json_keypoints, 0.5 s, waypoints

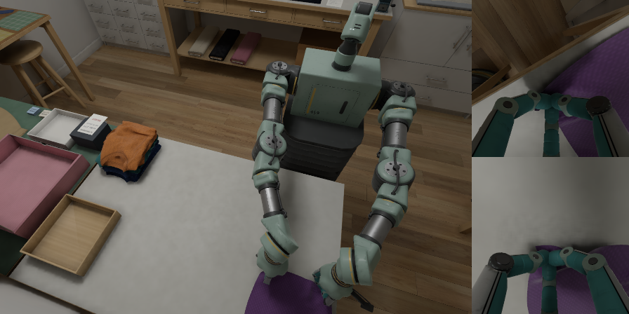R 693 -82 12, 7 2 -100, 50 86 5, 0, tips 0 -8 142, 5 1 140, -5 1 141. L 695 93 13, 8 -2 -100, 100 0 8, 0, tips 0 7 142, 4 -2 140, -6 -1 141. Base. Camera 882 -134 863, -56 -17 -81, -29 96 0
{"right": {"points": [684.3, -83.7, 131.4, 688.1, -90.1, 11.2, 698.2, -72.9, 12.3], "thumb": [0.0, -7.9, 141.8], "index": [4.9, 1.3, 140.2], "middle": [-5.2, 1.2, 140.7]}, "left": {"points": [685.3, 95.3, 132.3, 704.5, 93.0, 13.5, 684.6, 93.1, 11.9], "thumb": [0.0, 7.2, 141.9], "index": [4.4, -2.1, 140.5], "middle": [-5.8, -1.2, 140.9]}, "base": [0.0, 0.0, 0.000]}

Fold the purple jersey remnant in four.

{"right": {"points": [684.5, -80.4, 130.9, 681.9, -96.5, 10.1, 703.1, -60.4, 12.1], "thumb": [0.0, 11.2, 129.0], "index": [-18.7, -10.6, 120.2], "middle": [19.2, -10.9, 120.5]}, "left": {"points": [686.5, 93.5, 133.0, 716.0, 90.7, 14.8, 673.8, 90.8, 11.9], "thumb": [0.0, -12.8, 129.1], "index": [-19.5, 11.8, 119.7], "middle": [20.3, 11.7, 119.1]}, "base": [0.1, 0.5, 0.000]}
